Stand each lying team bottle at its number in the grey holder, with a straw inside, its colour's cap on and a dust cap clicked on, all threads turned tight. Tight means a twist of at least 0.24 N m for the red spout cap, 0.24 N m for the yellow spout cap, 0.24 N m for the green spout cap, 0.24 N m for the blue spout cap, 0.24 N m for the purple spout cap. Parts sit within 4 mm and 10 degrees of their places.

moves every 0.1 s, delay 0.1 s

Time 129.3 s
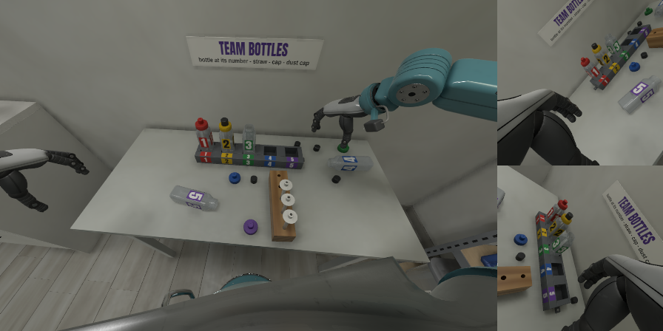C551 R556584343512599504441504581081t515498624i521595626m504594625e622532278 L390584298500600501474501403085t515503624i521403625m504403625e363542206

hold
hold
hold
hold
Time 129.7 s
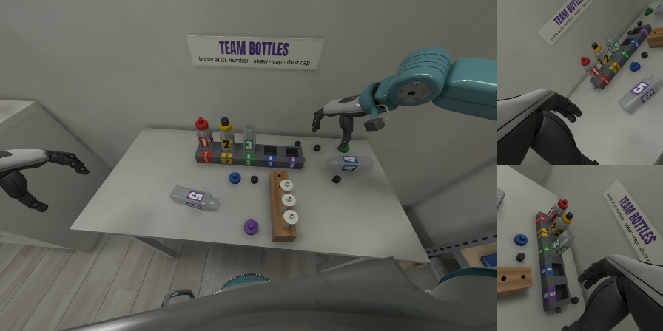C551 R556584343512599503441504581081t515498624i521595626m504594625e623532278 L390584298500600501474501403085t515503624i521403625m504403625e364542206

hold
R510509505500501499500
R521519510501503497500
R529527514503507493500
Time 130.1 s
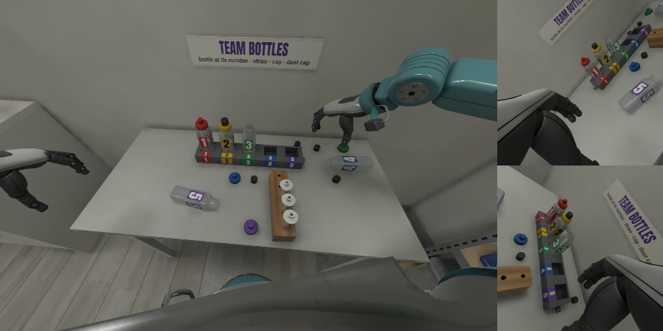C551 R559587345513599503442505582081t515498624i521595626m504594625e623533277 L390584298500600501474501403085t515503624i521403625m504403625e364542206

R531529516504510490500
R531530516504512489500
R531530516505512488500
R531530516505512488500
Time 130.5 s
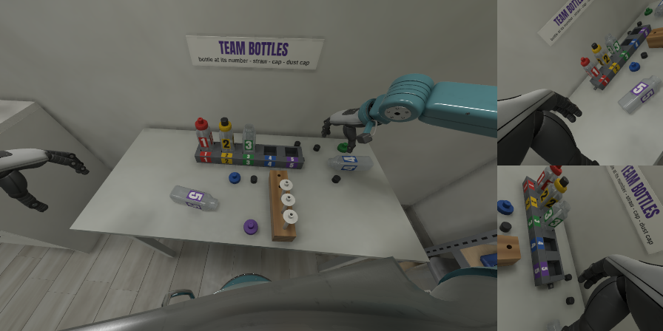C551 R573599351528596506456508590081t515498624i521595626m504594625e622536279 L390584298500600501474501403085t515503624i521403625m504403625e364542206

R530530516505512488500
R530530517505513488500e489504518
R531529517505512488500
R531529517505512488500
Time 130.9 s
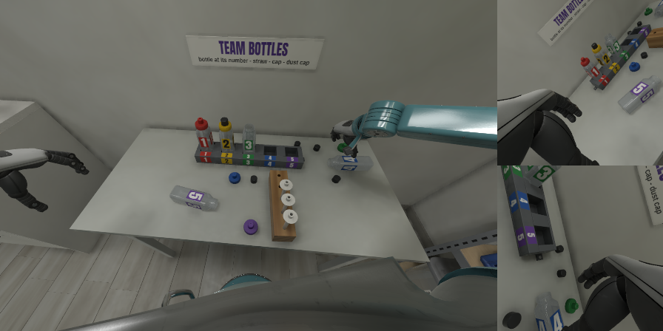C551 R587612359545589505475507597081t515498624i521595626m504594625e618538286 L390584298500600501474501403085t515503624i521403625m504403625e364542206

R531530516504512488500
R531530517504512488500
R530531517505512489500e481522519
R529530515504509491500
